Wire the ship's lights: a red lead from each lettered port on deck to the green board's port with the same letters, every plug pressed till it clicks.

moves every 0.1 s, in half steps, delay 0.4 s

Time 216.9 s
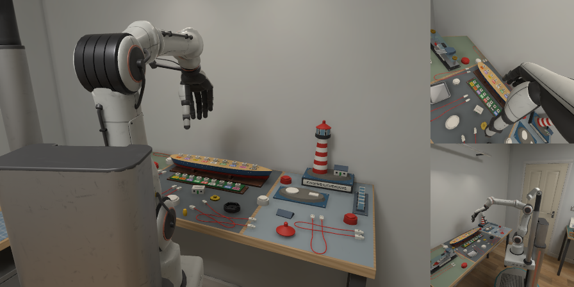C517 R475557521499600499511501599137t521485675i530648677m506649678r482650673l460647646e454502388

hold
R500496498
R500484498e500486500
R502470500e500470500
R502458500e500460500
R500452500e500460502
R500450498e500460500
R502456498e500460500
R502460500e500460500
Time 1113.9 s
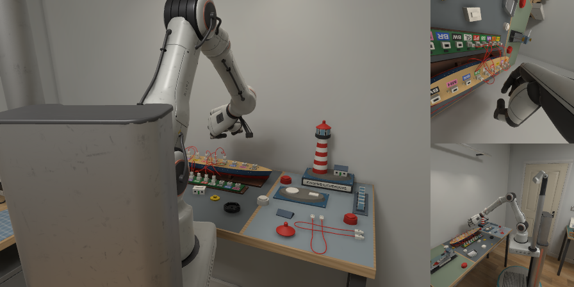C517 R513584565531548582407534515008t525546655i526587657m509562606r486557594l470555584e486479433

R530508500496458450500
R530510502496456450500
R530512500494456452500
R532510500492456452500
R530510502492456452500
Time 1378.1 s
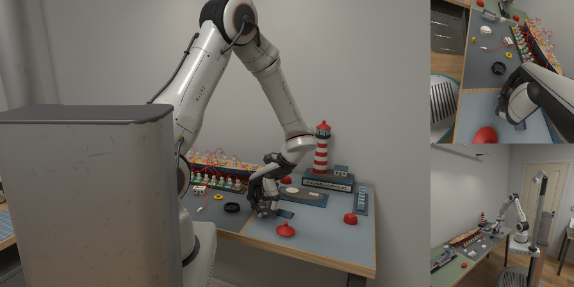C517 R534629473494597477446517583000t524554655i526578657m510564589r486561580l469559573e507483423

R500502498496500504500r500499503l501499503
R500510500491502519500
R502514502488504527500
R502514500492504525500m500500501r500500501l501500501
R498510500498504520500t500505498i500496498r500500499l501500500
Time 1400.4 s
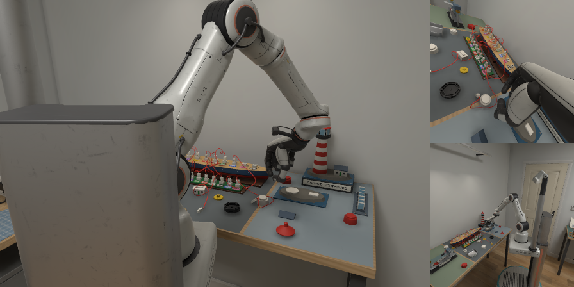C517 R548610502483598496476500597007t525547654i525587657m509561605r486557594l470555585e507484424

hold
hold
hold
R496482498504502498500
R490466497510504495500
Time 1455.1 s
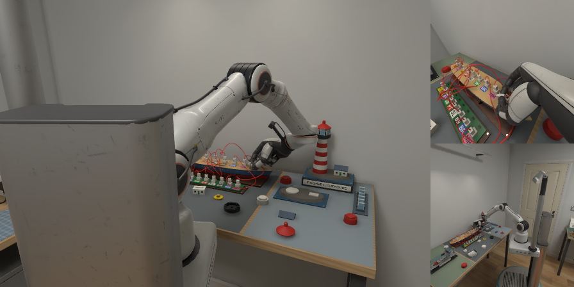C517 R534617553433575502503500600000t525554654i527577656m509563590r485561580l469559573e521518452

R498462496502502498500t503518491i503483490m500501497r500501497l500501498
R500460496504506494500t502514494i502487493r500501497l500501498
R500458496505516482500t502513494m500500499r500501499
R500460496506524471500t502516492i503485491m500499501l501500501
R498462496505526460500t503519490i504482489m500499502r500500501
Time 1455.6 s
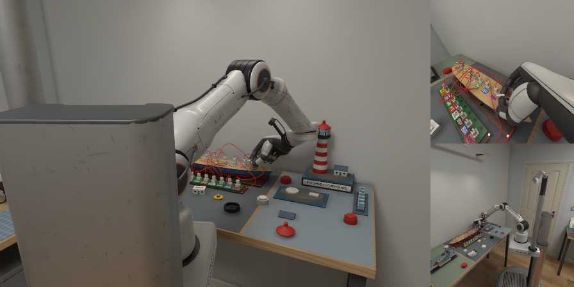C517 R534613553433575503503499600000t524554654i526577656m509564589r485562579l468559572e520516452

R498468496504526452500t503521489i504480488l501499501
R494472496502524444500t504523487i505478486
R494480496498520442500t504526485i505476484
R494484498493518440500
R496490498491514440500
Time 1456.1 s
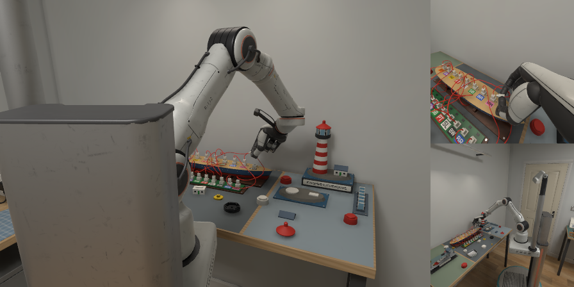C517 R535604553456588517521492597000t524554654i526577656m509564588r486562578l468560571e509497443

R496494498490510453500
R496496500492506469500
R498498502492504475500
R498500498492506477500
R496502498492506475500t504523487i504478486
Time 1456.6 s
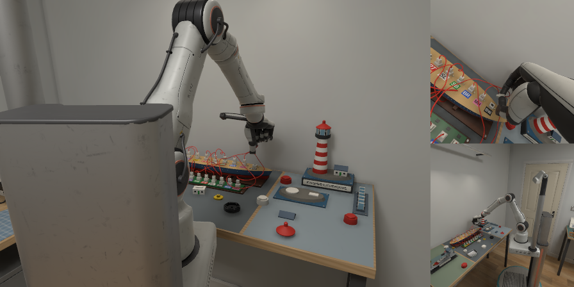C517 R538600552508598516530482594000t524554654i527577657m509564588r486562579l468559571e490482435

R496502502487510463500t505525486i505476484
R496508504480514451500
R496514504474518448500
R498518506474520450500
R498526504475520456500
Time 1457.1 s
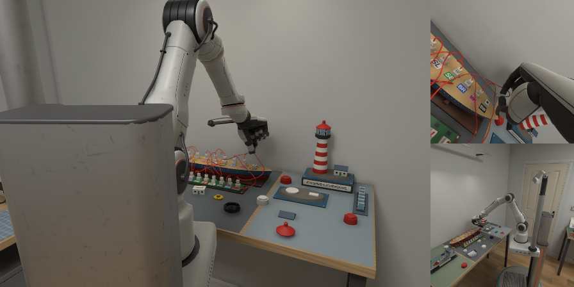C517 R539600552534594507531482593000t524554654i527577657m509564588r486562579l468559572e484481437

R498530504479518465500
R500534502484514479500
R502532500491508489500
R502520498496502494500t504524486i505477485
Rt503520489i504481488m500501499r499500499l500501500
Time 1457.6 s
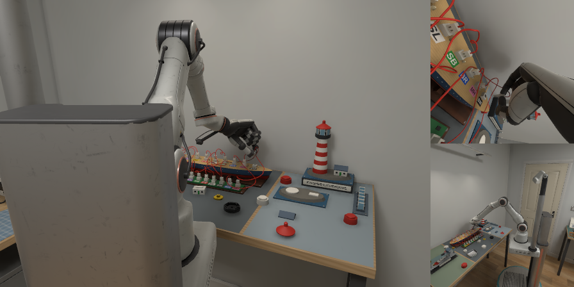C517 R540604552568570479540488591000t524554654i526577656m509564588r486562579l468559571e476491452

Rt503516492i503485491m500501497r499501498l500501499
Rt502512495i502488494m500501498
Rm500500501r500500499l501500500
Rt502512494m500499502r500499501l501499501
hold
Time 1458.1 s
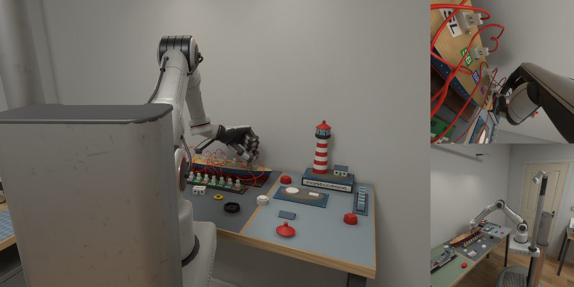C517 R541609552572563471544491589000t524554654i526577656m509565588r485562578l468560571e474500461

R502500498
hold
hold
hold
R500502498502500496500
R500506498503500490500
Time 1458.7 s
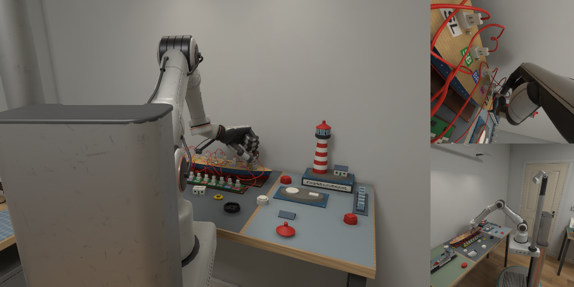C517 R541609552572563471544491589000t524554654i526577657m509564588r485561579l468560571e475500461

R498510498503502486500t503514493i503487492m500500501l501500501
R498508500503502486500
R498506500503500490500t503516492i503484491
R500506498503500492500i502485491l501500500
R500504498t502512494i501488493m500500499
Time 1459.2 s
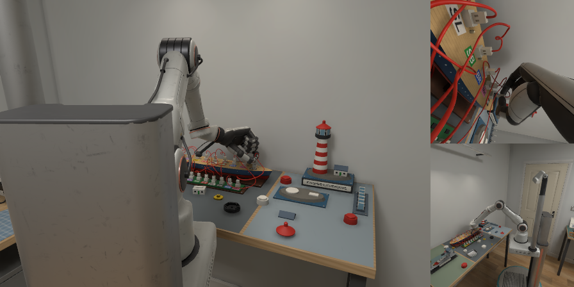C517 R541610552575559472544487589000t524554654i526577657m509564588r485561579l468560571e474501462

R502506498500500498500
R500504498
R498502498t503516493i503486492m500500501
R500500498t503518491i503483490
R504502498t504520490i504481489
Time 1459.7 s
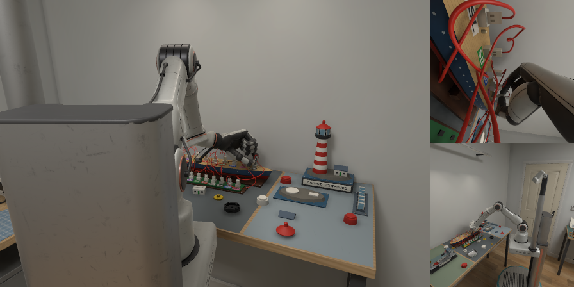C517 R541612552579554472543482588000t524553654i527577656m509564588r485561579l469560572e473505465

R502502498t503518491i501483490
Rt504520489i502481488
Rt505523488i504479487
Rt505525486i504477485
Rt505526485i505476484
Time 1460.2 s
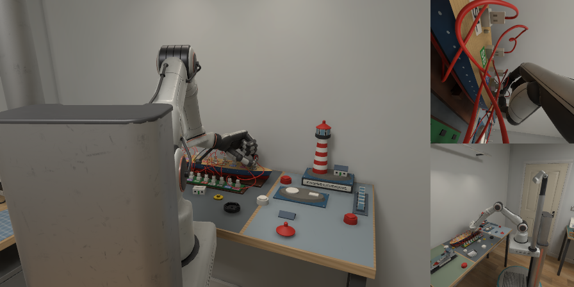C517 R541613552579554472543482589000t523554654i527577657m509564589r485561579l469560572e473506466

hold
hold
R500502500
R500504500
hold
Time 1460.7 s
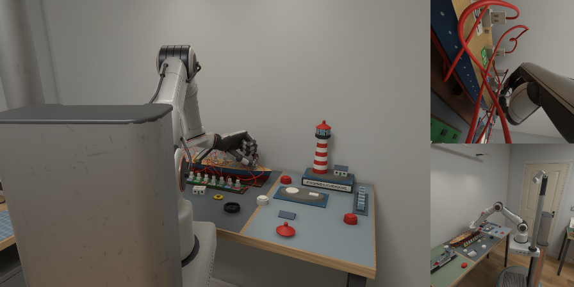C517 R541613552579554472543482589000t523554654i526577657m509564589r485561579l469560572e473506466

R500504498
R500506498
R500508498
hold
R502506498
R502508498
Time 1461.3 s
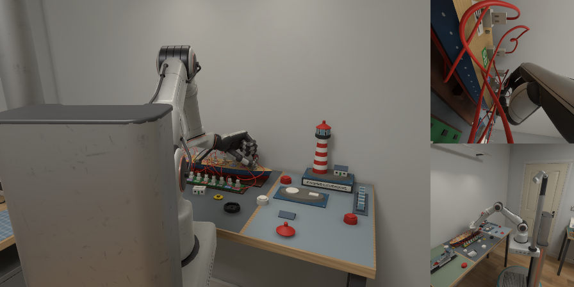C517 R541613552579554472543482589000t523554654i527577657m509564589r485561579l469560572e473506466

hold
hold
hold
R500502500t505523488i504478486m500500501r500500501l501499501
R500500500t504512494i502490493m500498507r500500504l501498505
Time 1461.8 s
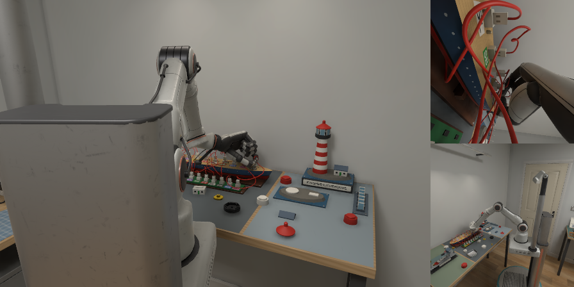C517 R541614552579554472543482589000t522554654i527577657m509564589r485561579l469560572e473506466

Rt502498499i499504498m500499508r500497510l501497509
Rt502493500i498509500m500497509r500496511l501498507
Rt502493501i498509501m500500504
R500496498500500502500t501494501m500500503r500498504l501500502
R502490496497500512500t502495501i500501500m500500503r500500503l501500502
R506482496496500522500t500499501m500500503l500500502
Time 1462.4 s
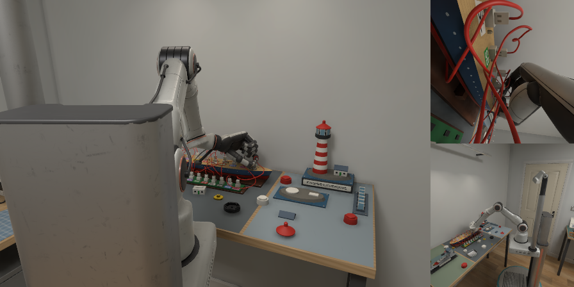C517 R541614552579554472543482589000t523553653i526580655m509562596r486559587l469556579e473506466

R508476495496500528500i500499500m500500503l500500502
R506478496496500530500t499502500m500500503
R504484498498500520500m500500503l501499502
R502492498
hold
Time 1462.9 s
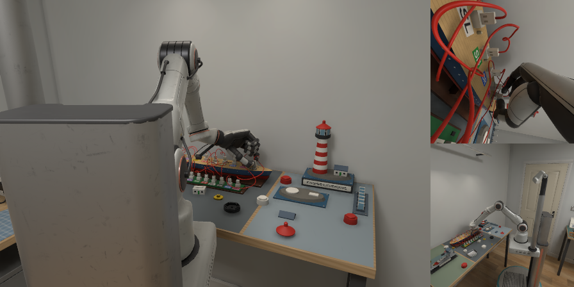C517 R541612552573562471544489589008t525545655i525587657m509561602r486557594l469556583e474503463

hold
R496498500t500505500i500495500
R494498500
Ri501495500
Rt500503500i501494500
R500498498t500503500
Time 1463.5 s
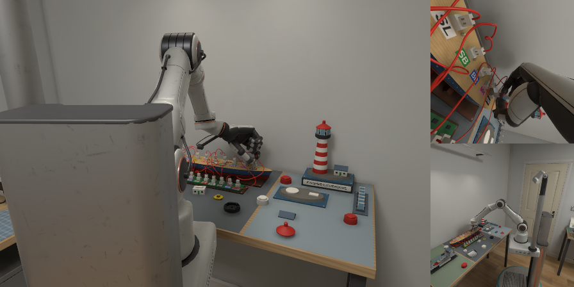C517 R541610552565570470545496589006t524547655i525587657m509561605r486557594l470555585e476498459

R500500498t500503500i500494500
R500502498t500504499i500494499
R500504498t500504499i500499499
R500506498t501503498i501496497
R502508498t502509495i502489494m500501497r500501496l500501497
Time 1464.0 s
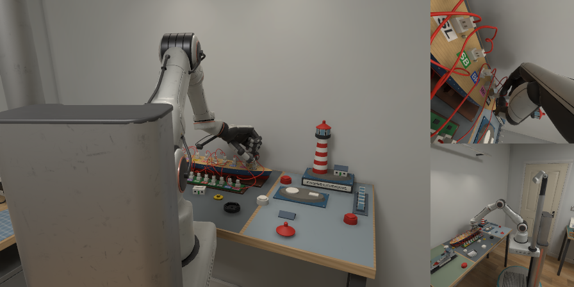C517 R540610552565570470545496589000t524553655i526579657m509561605r486557594l470555585e476498459

R502508496t503516491i504482490m500499495r500500496l501501496
R502510496t503519490i504480488m500500495r500500496
R502514496m500500495r500500496l501501496
R502516494m500500495r500500496
Rm500500496r500501496l501501497
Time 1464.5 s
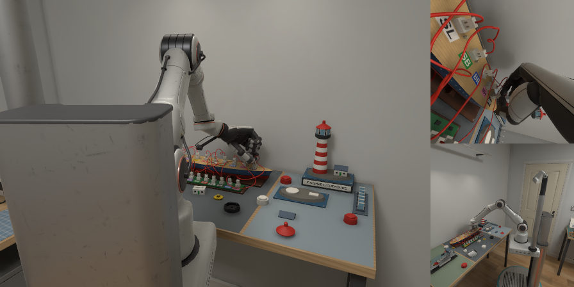C517 R540611552565570470545496589000t523554655i526577657m509562604r486557593l470555584e476499460

Rm500500496r500501496l500501497
Rm500500496r500501496l500501497
Rm500500496r500501496l500501497
Rt504518490
R498508496t503512493i502487491m500500502r500500501l501499501
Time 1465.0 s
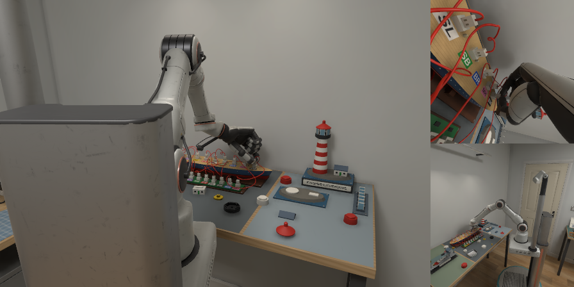C517 R541612552565570470546495589000t523555654i527577658m509562596r486558586l470557578e476499460

R500502498t502501497i500499496m500500509r500499503l500499502
R500500498t502494500i499508499m500500507r500499508l500499506
Rt502492501i499510500l500499505
Rt502492502m499500503
Rt500497501r500500503l500500502
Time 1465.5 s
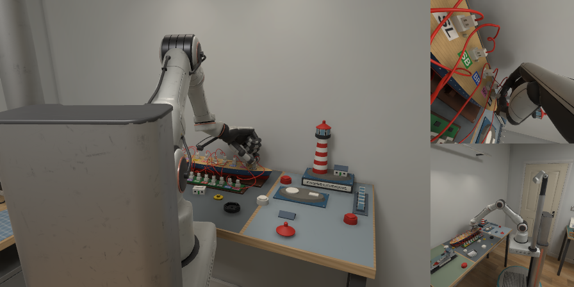C517 R541612552565570470546495589000t522555654i526577658m509562592r486559582l470558574e476499460

R500494496i499500500m500500503r500500503l500500502
R500492496500498500500i500499500m500500503r500500503l500500502
R500490496t500501500m500500503l501500502
R502492498m500501503
Rl501499501
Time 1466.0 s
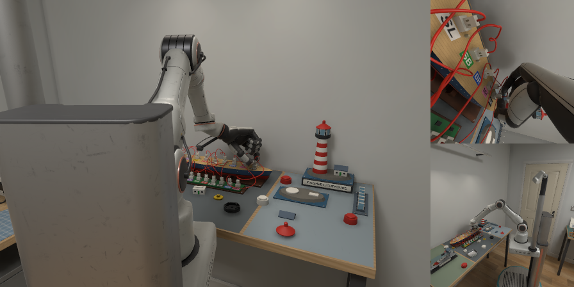C517 R541612552565570470545496589007t525546655i525587657m509561601r486557590l469557581e476499460

R500498498l500499501
Rl500499501
hold
hold
R494498500
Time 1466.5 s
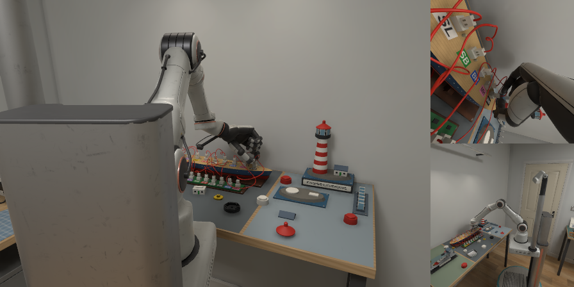C517 R541611552565570470545496589006t524547655i525587657m509562605r486557593l470556584e476498459

R488494503
R482490505
R480486506
R479478508
R479466508
R480452506
R484440503
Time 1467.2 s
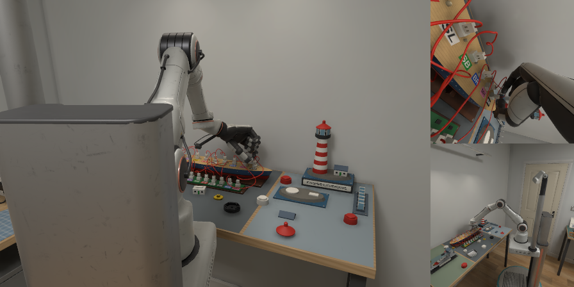C517 R538610553566569471545496589006t525547655i525587657m509562605r486557593l470555584e475498459

R490432503
R494436502
R498460500
hold
R500500498
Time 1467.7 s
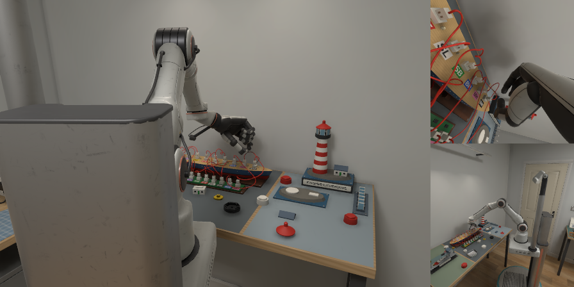C517 R533599555566569471544496589006t525547655i525587657m509562605r486557593l470555584e472494456

hold
R498498496t500497500i500503500
R487498487496496498500t500491500i499508500
R472496474492490497500t499486501i498513500
R457494461488484495500t495484507i497515507
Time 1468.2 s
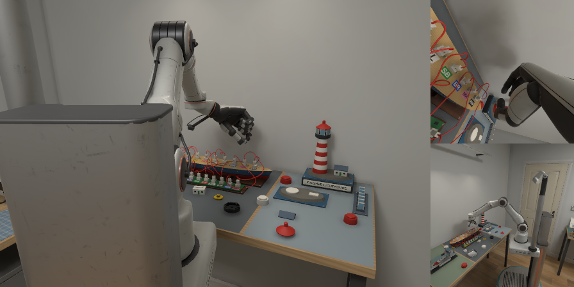C517 R532591556565570470545496589006t525547655i525587657m509562605r486557593l470555584e472492453

R444494452483480493500t495489508i498509507
R431494443479474492500t496495506i499505506
R423492436477468490500t498499502i499502502
R421492432477466490500t499500501
R422494432477466490500
